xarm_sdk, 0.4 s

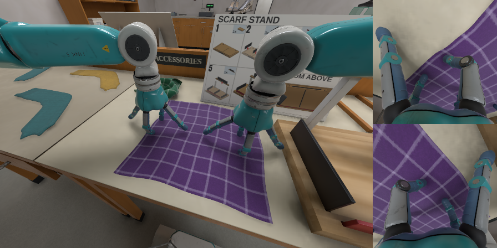R 404 -60 12, 0 -1 -100, -100 -2 0, 47, tips 0 -31 123, 93 0 111, 0 30 123, -96 0 108. L 405 190 12, 0 0 -100, 100 -1 0, 47, tips 0 30 123, 92 0 112, 0 -31 123, -92 0 112. Base. Head 16 43. Camera 155 23 278, 70 20 -68, 28 -96 0
right.set_servo_cartesian([403.7, -60.2, 12.2, -179.8, -0.7, -88.9])
right.set_gripper_position(318)
right.move_thumb(0.0, -30.5, 123.0)
right.move_index(93.0, 0.0, 111.4)
right.move_middle(0.0, 30.1, 122.5)
right.move_ring(-96.0, 0.0, 108.2)
left.set_servo_cartesian([404.8, 189.9, 12.4, -179.8, 0.1, 89.7])
left.set_gripper_position(318)
left.move_thumb(0.0, 30.0, 122.9)
left.move_index(92.1, 0.0, 112.1)
left.move_middle(0.0, -30.6, 122.8)
left.move_ring(-92.1, 0.0, 112.1)
base.move(0.0, 0.0, 0.0)
head.move(16.0, 42.9)

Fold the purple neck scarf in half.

right.set_servo_cartesian([403.4, -60.5, 9.9, -179.8, -0.8, -89.0])
right.set_gripper_position(248)
right.move_thumb(0.0, -23.6, 123.1)
right.move_index(96.7, 0.0, 108.0)
right.move_middle(0.0, 25.0, 123.1)
right.move_ring(-96.1, 0.0, 108.1)
left.set_servo_cartesian([404.5, 189.6, 10.1, -179.6, 0.2, 89.6])
left.set_gripper_position(253)
left.move_thumb(0.0, 24.5, 122.8)
left.move_index(96.0, 0.0, 108.2)
left.move_middle(0.0, -25.3, 122.8)
left.move_ring(-96.1, 0.0, 108.2)
head.move(15.8, 42.8)
